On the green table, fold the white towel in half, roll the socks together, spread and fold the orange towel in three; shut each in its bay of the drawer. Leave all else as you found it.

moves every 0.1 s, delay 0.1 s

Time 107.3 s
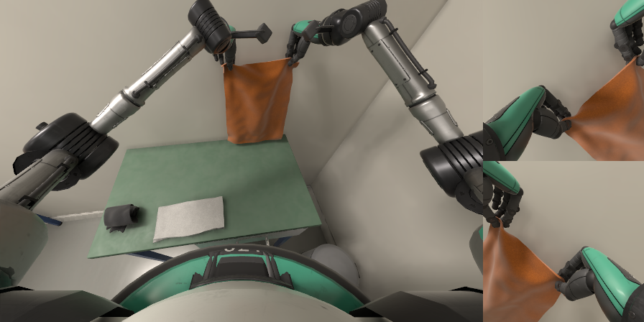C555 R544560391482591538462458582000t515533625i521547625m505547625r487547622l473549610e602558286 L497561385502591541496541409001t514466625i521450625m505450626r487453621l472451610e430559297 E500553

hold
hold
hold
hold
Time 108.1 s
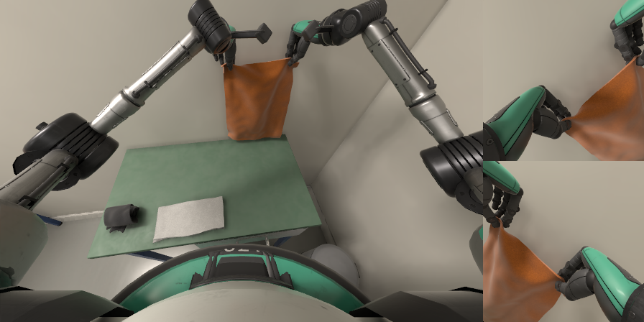C555 R544560391482591538462458582000t515533625i521547625m505547625r487547622l473549610e602558286 L497561385502591541496541409001t514466625i521450625m505450626r487453621l472451610e430559297 E500553

hold
hold
hold
hold
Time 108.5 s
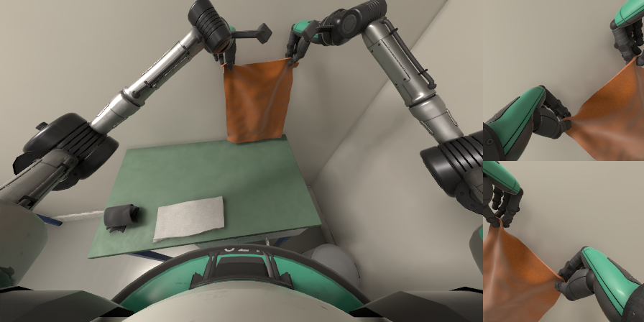C555 R544560391482591538462458582000t515533625i521547625m505547625r487547622l473549610e602558286 L497561385502591541496541409001t514466625i521450625m505450626r487453621l472451610e430559297 E500553

hold
hold
hold
hold
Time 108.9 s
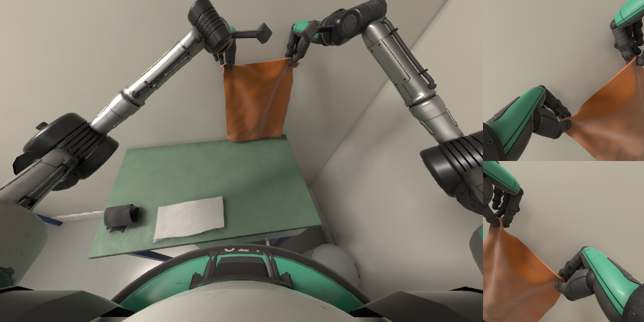C555 R544560391482591538462458582000t515533625i521547625m505547625r487547622l473549610e602558286 L497561385502591541496541409001t514466625i521450625m505450626r487453621l472451610e430559297 E500553

hold
hold
hold
hold
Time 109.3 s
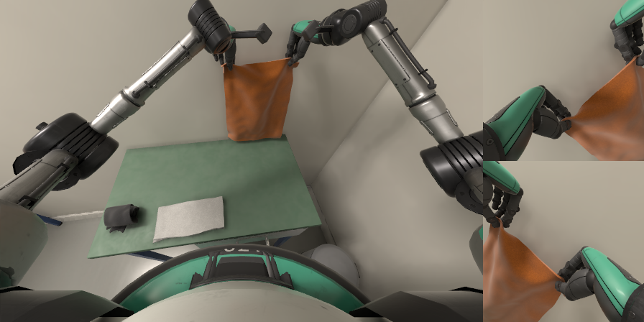C555 R544560391482591538462458582000t515533625i521547625m505547625r487547622l473549610e602558286 L497561385502591541496541409001t514466625i521450625m505450626r487453621l472451610e430559297 E500553

hold
hold
hold
hold
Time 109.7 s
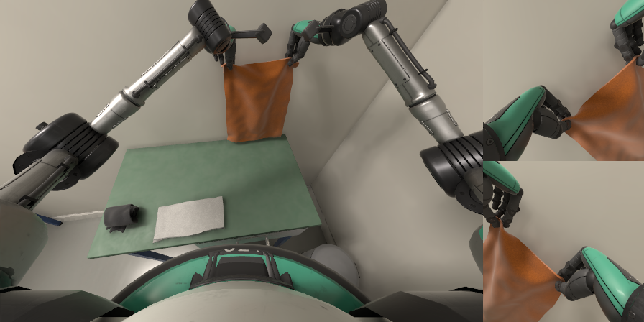C555 R544560391482591538462458582000t515533625i521547625m505547625r487547622l473549610e602558286 L497561385502591541496541409001t514466625i521450625m505450626r487453621l472451610e430559297 E500553

hold
hold
hold
hold
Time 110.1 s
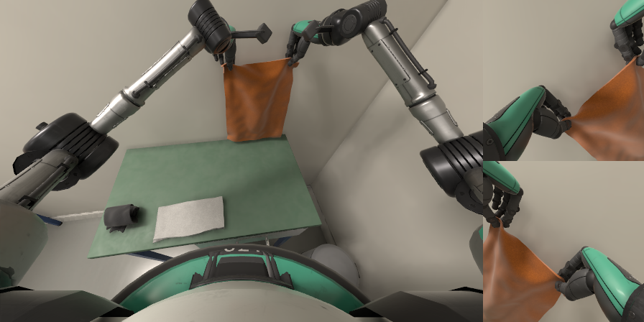C555 R544560391482591538462458582000t515533625i521547625m505547625r487547622l473549610e602558286 L497561385502591541496541409001t514466625i521450625m505450626r487453621l472451610e430559297 E500553

hold
hold
hold
hold
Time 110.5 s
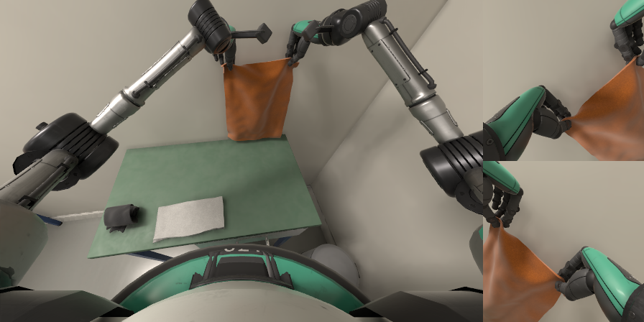C555 R544560391482591538462458582000t515533625i521547625m505547625r487547622l473549610e602558286 L497561385502591541496541409001t514466625i521450625m505450626r487453621l472451610e430559297 E500553

hold
hold
hold
R502517490499499499500 L500518489499500500500
